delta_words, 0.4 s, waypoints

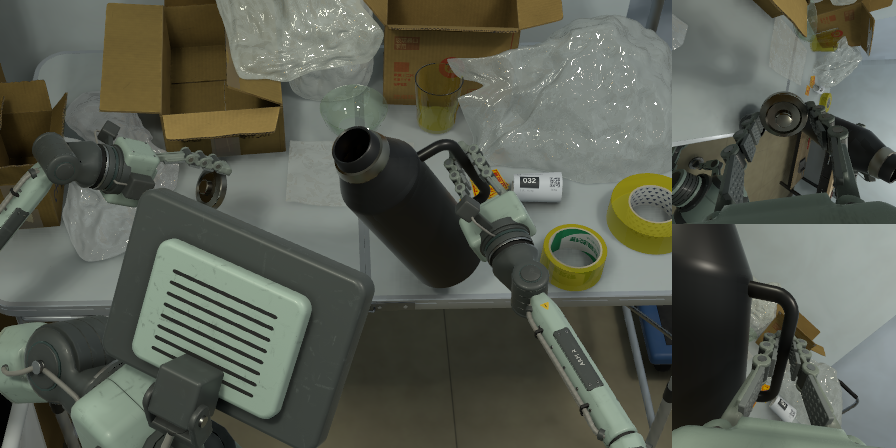R 162 1104 1070, -28 0 96, 85 -46 25, 11. L -204 1190 1091, 74 60 32, 48 -79 38, 63. Camera 1356, -1 76 65, 100 1 0

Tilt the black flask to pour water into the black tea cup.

R up 4 near 1 tipleft 1 close 11 L left 1 up 2 near 2 tipaway 0 close 13
